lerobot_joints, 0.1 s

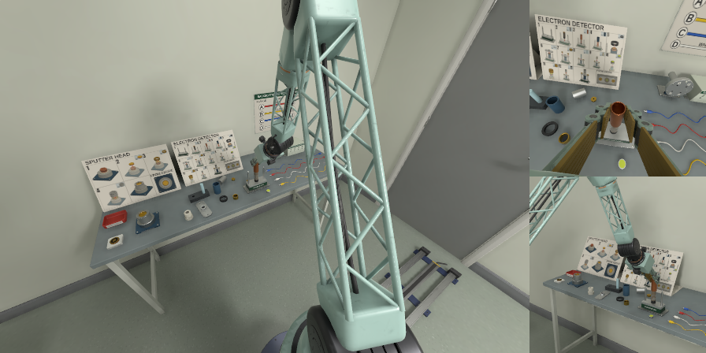R joints 21 37 122 145 26 17, 868 -230 198, 71 0 -70, 0 -100 0, 33. Torso joints 153. Base. Camera 56 168 776, 69 -39 -61, -49 -87 0
{"j1.pos": 21.0, "j2.pos": 36.6, "j3.pos": 121.6, "j4.pos": 144.7, "j5.pos": 25.9, "j6.pos": 17.4, "grip.pos": 19, "t1.pos": 152.7, "forward.pos": 0.0, "left.pos": 0.0, "turn_left.pos": 0.0}

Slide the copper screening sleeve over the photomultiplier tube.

{"j1.pos": 21.0, "j2.pos": 37.0, "j3.pos": 121.7, "j4.pos": 145.2, "j5.pos": 26.2, "j6.pos": 16.9, "grip.pos": 0, "t1.pos": 152.7, "forward.pos": 0.0, "left.pos": 0.0, "turn_left.pos": 0.0}
